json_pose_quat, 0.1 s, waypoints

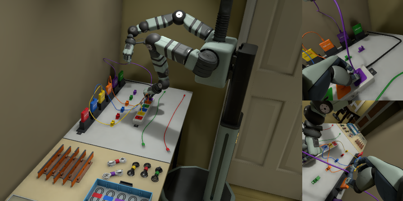R 570 -15 242, 0 0 -100, -12 99 0, 0, tips 16 34 91, 18 44 92, 5 38 53, -9 36 47. L 414 -28 43, 3 -43 -90, -100 -9 1, 0, tips 14 -33 104, 14 -46 106, 6 -38 53, -8 -36 47. Base. Camera -165 1643 945, 29 -84 -46, -93 -37 10
{"right": {"position": [0.570, -0.015, 0.242], "rotation": [0.001, 0.061, -0.998, 0.000], "gripper": 0.000, "thumb": [0.016, 0.034, 0.091], "index": [0.018, 0.044, 0.092], "middle": [0.005, 0.038, 0.053], "ring": [-0.009, 0.036, 0.047]}, "left": {"position": [0.414, -0.028, 0.043], "rotation": [0.152, 0.721, -0.657, 0.161], "gripper": 0.000, "thumb": [0.014, -0.033, 0.104], "index": [0.014, -0.046, 0.106], "middle": [0.006, -0.038, 0.053], "ring": [-0.008, -0.036, 0.047]}, "base": [0.000, 0.000, 0.000]}

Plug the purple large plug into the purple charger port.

{"right": {"position": [0.572, -0.015, 0.243], "thumb": [0.016, 0.040, 0.087], "index": [0.017, 0.038, 0.088], "middle": [0.005, 0.038, 0.052]}, "left": {"position": [0.413, -0.028, 0.040], "rotation": [0.149, 0.733, -0.644, 0.160], "thumb": [0.017, -0.059, 0.091], "index": [0.020, -0.019, 0.091], "middle": [0.005, -0.038, 0.054]}}
